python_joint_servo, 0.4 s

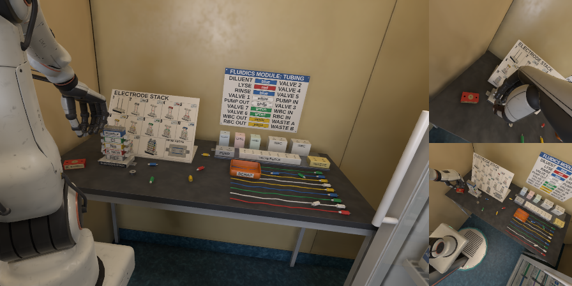R joints -30 -11 124 -39 44 36, 507 207 177, -1 1 -100, 100 0 -1, 14, tips 22 49 176, 30 84 178, 6 85 178, -18 79 173, -40 82 155. Torso joints 463. Base. Camera -233 -302 500, 92 4 -39, 8 -99 9
arm.servo_j([-0.523, -0.197, 2.157, -0.689, 0.771, 0.635])
arm.gripper.move(0.014)
arm.move_thumb(0.022, 0.049, 0.176)
arm.move_index(0.030, 0.084, 0.178)
arm.move_middle(0.006, 0.085, 0.178)
arm.move_ring(-0.018, 0.079, 0.173)
arm.move_little(-0.040, 0.082, 0.155)
torso.move(0.463)
base.move(0.000, 0.000, 0.000)

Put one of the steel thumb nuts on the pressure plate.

arm.servo_j([-0.380, -0.062, 1.922, -0.554, 0.813, 0.368])
arm.gripper.move(0.000)
arm.move_thumb(0.023, 0.062, 0.172)
arm.move_index(0.030, 0.077, 0.176)
arm.move_middle(0.006, 0.079, 0.175)
arm.move_ring(-0.018, 0.080, 0.173)
